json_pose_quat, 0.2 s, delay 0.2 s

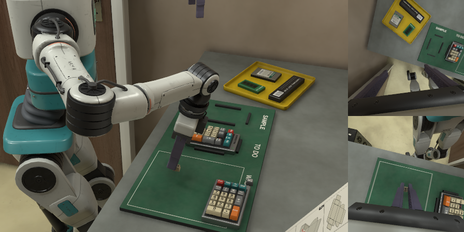R 325 -347 867, -24 9 -97, 37 93 0, 14. L 480 180 1100, 0 0 -100, 0 -100 0, 128. Base. Camera 182 -1251 1580, 13 84 -53, 99 -15 1
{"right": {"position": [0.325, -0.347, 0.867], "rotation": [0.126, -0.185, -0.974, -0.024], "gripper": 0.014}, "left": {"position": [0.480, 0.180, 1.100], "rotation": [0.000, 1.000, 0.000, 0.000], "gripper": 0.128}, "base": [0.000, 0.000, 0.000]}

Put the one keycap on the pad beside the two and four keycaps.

{"right": {"position": [0.353, -0.301, 0.876], "rotation": [0.110, -0.516, -0.847, -0.066], "gripper": 0.008}}
